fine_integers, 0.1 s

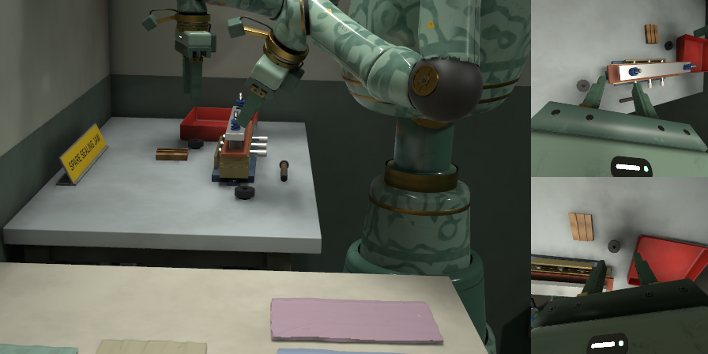R 429 -245 917, 1 -1 -100, 35 -94 1, 48. L 301 47 936, 41 -40 -82, -30 -91 30, 48. Base. Camera 249 1390 1202, 2 -96 -27, -100 -2 3
42882,-24492,91720,30796,5530,86,4841,30065,4740,93603,26721,-3124,6655,4757,0,0,0

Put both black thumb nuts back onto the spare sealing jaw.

42536,-23568,91382,30800,5540,65,4841,30374,6559,92945,27382,1829,4568,4757,-4,2,0
